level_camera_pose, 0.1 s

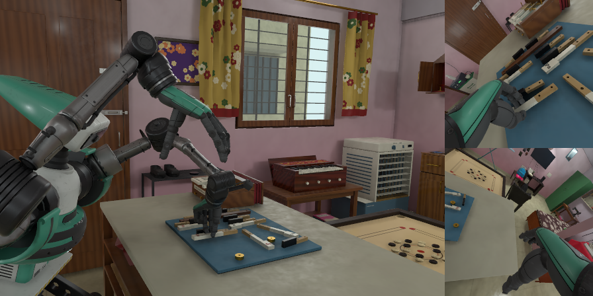R -56 108 698, 0 100 0, 100 0 1, 96, tips 15 -12 123, 21 106 124, 4 106 125, -13 107 122, -28 104 102. L -29 427 1108, 1 100 0, 44 0 -90, 10, tips 15 -35 124, 24 -60 125, 6 -59 125, -10 -40 63, -21 -40 57. Base. Camera 466, 0 13 99, 100 -2 0
R486527425500600500600500501096t500500500i500500500m500500500r500500500l500500500 L493607527501600500544500410010t500500500i500500500m500500500r500500500l500500500 B500500500

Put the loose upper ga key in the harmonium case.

L493600534501600500536500407000t501495498i500503499m500502499r500500498l500500498
